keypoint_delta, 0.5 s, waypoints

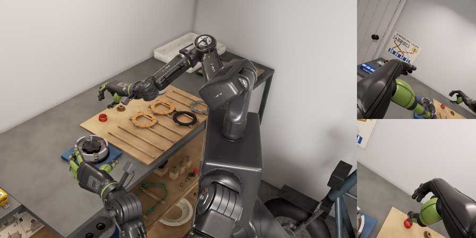R -213 927 1385, -45 87 22, -72 -49 48, 31, tips 15 24 125, 24 69 126, 6 70 126, -10 40 66, -21 39 59. L -171 803 904, -5 24 97, 97 23 -1, 96, tips 15 12 123, 21 -106 124, 4 -106 125, -13 -107 122, -28 -104 102. Base. Camera 1107, 5 58 81, 100 -9 0

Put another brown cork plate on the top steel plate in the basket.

R542529585535506485552534476t501512497i500493499m500492498r500500498l500500499 L501500501500499500500499499 B500500500
